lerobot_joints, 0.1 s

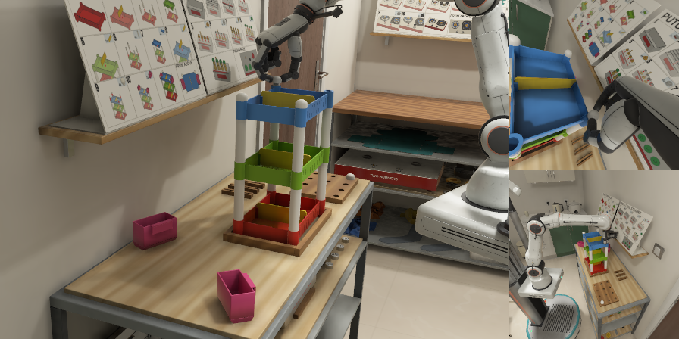R joints -14 13 83 14 74 -85, 608 271 384, 1 4 -100, 38 92 4, 9, tips 26 46 154, 25 89 156, 9 64 89, -15 61 80, -31 59 73. Torso joints 520. Base. Camera -497 1471 667, 66 -68 -31, -71 -71 3
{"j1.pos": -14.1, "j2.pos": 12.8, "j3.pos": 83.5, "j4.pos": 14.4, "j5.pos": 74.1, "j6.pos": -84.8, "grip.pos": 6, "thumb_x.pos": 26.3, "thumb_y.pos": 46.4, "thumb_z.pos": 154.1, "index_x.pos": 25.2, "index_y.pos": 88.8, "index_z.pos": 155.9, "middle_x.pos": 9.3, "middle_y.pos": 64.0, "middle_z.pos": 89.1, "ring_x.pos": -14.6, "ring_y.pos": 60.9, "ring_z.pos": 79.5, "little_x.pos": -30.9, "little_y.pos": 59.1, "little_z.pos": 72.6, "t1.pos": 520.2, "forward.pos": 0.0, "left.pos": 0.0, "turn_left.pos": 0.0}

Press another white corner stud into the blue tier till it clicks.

{"j1.pos": -14.1, "j2.pos": 12.9, "j3.pos": 83.4, "j4.pos": 14.4, "j5.pos": 74.1, "j6.pos": -84.8, "grip.pos": 0, "thumb_x.pos": 27.3, "thumb_y.pos": 65.4, "thumb_z.pos": 144.1, "index_x.pos": 28.3, "index_y.pos": 70.6, "index_z.pos": 147.6, "middle_x.pos": 9.3, "middle_y.pos": 64.0, "middle_z.pos": 89.0, "ring_x.pos": -14.2, "ring_y.pos": 60.8, "ring_z.pos": 79.6, "little_x.pos": -30.2, "little_y.pos": 59.0, "little_z.pos": 72.6, "t1.pos": 520.2, "forward.pos": 0.0, "left.pos": -0.2, "turn_left.pos": 0.0}
